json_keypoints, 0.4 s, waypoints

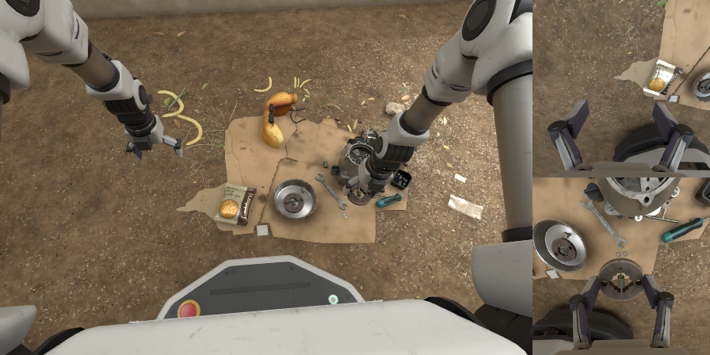R 461 -308 168, -3 8 -100, -18 -98 -7, 69. L 563 248 271, 0 0 -100, 0 -100 0, 96. Camera 120 -6 900, 49 -4 -87, -8 -100 0
{"right": {"points": [464.5, -317.2, 287.2, 469.1, -264.2, 170.7, 453.1, -351.9, 164.5]}, "left": {"points": [563.3, 248.1, 391.2, 563.1, 190.2, 271.1, 563.1, 306.2, 271.2]}}

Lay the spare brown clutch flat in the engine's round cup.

{"right": {"points": [575.9, -348.7, 306.3, 564.9, -307.3, 186.7, 585.2, -388.4, 186.0]}, "left": {"points": [563.2, 247.9, 391.1, 563.2, 190.1, 271.1, 563.2, 306.1, 271.2]}}
